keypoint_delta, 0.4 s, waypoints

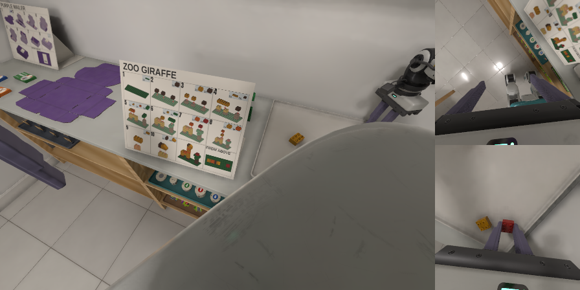R 612 463 456, 12 99 1, -7 0 100, 30. L -277 202 61, 0 100 0, 80 0 60, 128. Base. Head -37 52. Camera 497, 0 78 62, 100 0 0

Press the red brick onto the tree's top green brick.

R355436537497499508506499488 L500500500 E500500
